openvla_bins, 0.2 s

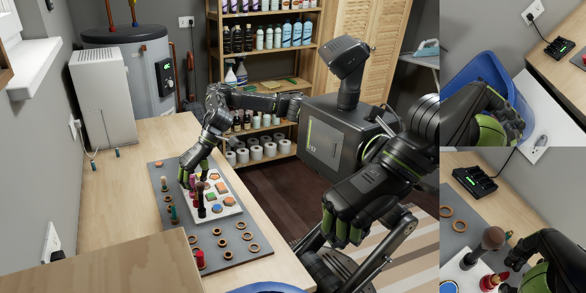R -76 121 940, 2 88 48, -85 26 -45, 23, tips 16 28 124, 24 66 125, 6 66 125, -10 40 65, -21 39 59. L 194 146 479, 3 88 48, 97 -14 19, 0, tips 15 -41 123, 24 -49 125, 6 -50 125, -10 -41 61, -22 -40 55. Camera 674, -3 -87 -49

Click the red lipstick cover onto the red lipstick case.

127 103 113 128 124 124 76 127 126 129 128 130 128 128 130 128 128 128 128 128 128 128 128 128 128 128 128 128 0 128 128 128 128 128 128 128 128 128 128 128 128 128 128 128
